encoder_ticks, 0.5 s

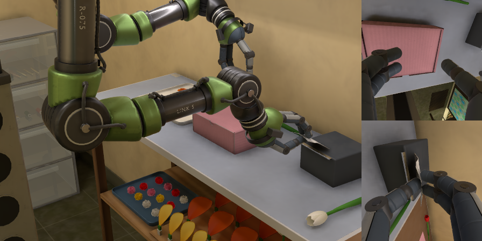R joints 8 -16 110 0 -68 0, 531 -281 117, 91 -12 -40, 40 -5 91, 0, tips 0 -8 145, 12 6 147, -12 6 147. L joints -7 23 80 59 -90 102, 603 14 178, 3 -34 -94, -3 -94 34, 55, tips 0 36 145, 12 -35 147, -12 -36 147. Torso joints 715. Base. Camera -326 -1044 651, 52 76 -40, 81 -58 -4
2134,1867,3299,2047,1276,2049,0,0,-8,145,12,6,147,-12,6,147,1968,2307,2958,2722,1022,3212,55,0,36,145,12,-35,147,-12,-36,147,715,0,0,2048

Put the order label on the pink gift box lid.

1842,1898,3305,1936,1216,2301,0,0,-5,144,12,3,145,-12,3,145,1968,2307,2957,2722,1022,3212,55,0,37,145,12,-35,147,-12,-35,147,715,0,0,2048
